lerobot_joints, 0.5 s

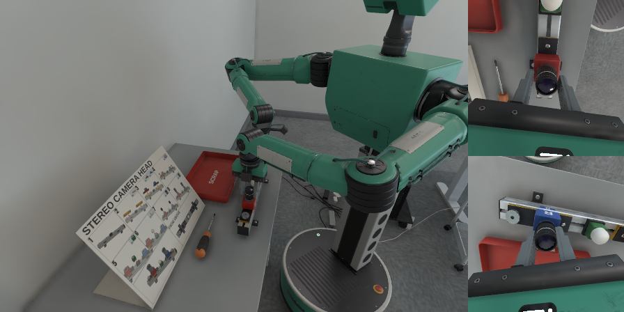R joints 78 61 -100 135 -109 80 -79, 384 -242 129, 0 0 -100, 40 91 0, 30. L joints 79 6 -95 87 -101 83 -59, 534 -95 127, 0 0 -100, -61 79 0, 38. Torso joints 748. Base. Camera 950 506 744, -43 -73 -54, -86 51 -1
{"right_j1.pos": 77.9, "right_j2.pos": 60.8, "right_j3.pos": -100.1, "right_j4.pos": 135.3, "right_j5.pos": -109.5, "right_j6.pos": 79.9, "right_j7.pos": -79.4, "right_grip.pos": 27, "left_j1.pos": 79.5, "left_j2.pos": 5.5, "left_j3.pos": -95.1, "left_j4.pos": 87.1, "left_j5.pos": -100.5, "left_j6.pos": 83.4, "left_j7.pos": -59.4, "left_grip.pos": 34, "t1.pos": 748.0, "forward.pos": 0.0, "left.pos": 0.0, "turn_left.pos": 0.0}

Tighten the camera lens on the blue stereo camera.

{"right_j1.pos": 73.6, "right_j2.pos": 60.9, "right_j3.pos": -95.5, "right_j4.pos": 135.3, "right_j5.pos": -110.2, "right_j6.pos": 82.0, "right_j7.pos": -16.0, "right_grip.pos": 0, "left_j1.pos": 76.5, "left_j2.pos": 5.7, "left_j3.pos": -91.6, "left_j4.pos": 87.5, "left_j5.pos": -103.8, "left_j6.pos": 86.4, "left_j7.pos": 4.2, "left_grip.pos": 34, "t1.pos": 748.6, "forward.pos": 0.0, "left.pos": 0.0, "turn_left.pos": 0.0}
